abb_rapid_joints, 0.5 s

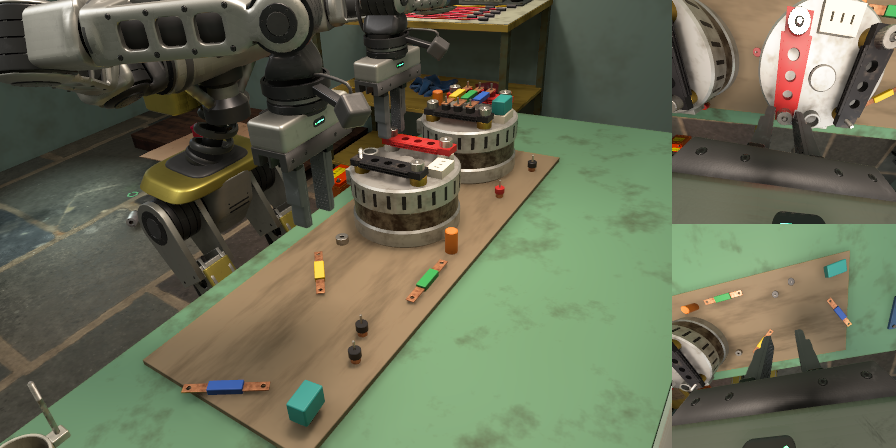R joints 120 44 -116 78 -68 91 28, 510 -290 1033, 0 0 -100, 3 -100 0, 31. L joints 96 21 -82 100 -83 99 -105, 403 35 991, 0 0 -100, -8 -100 0, 26. Torso joints 370. Base. Camera 890 -689 1338, -56 64 -52, 79 61 -10
T_ROB_R: MoveAbsJ [120.4,43.8,-116.2,78.0,-68.1,90.7,27.6], vmax, fine, tool0;
T_ROB_R: g_MoveTo 31.1;
T_ROB_L: MoveAbsJ [95.6,21.0,-82.3,99.9,-83.0,98.7,-105.0], vmax, fine, tool0;
T_ROB_L: g_MoveTo 26.0;
Set_torso [369.6];
Set_base [0.0,0.0,0.0];

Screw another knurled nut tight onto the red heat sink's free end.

T_ROB_L: MoveAbsJ [98.3,21.4,-85.3,100.2,-81.3,96.1,-44.7], vmax, fine, tool0;
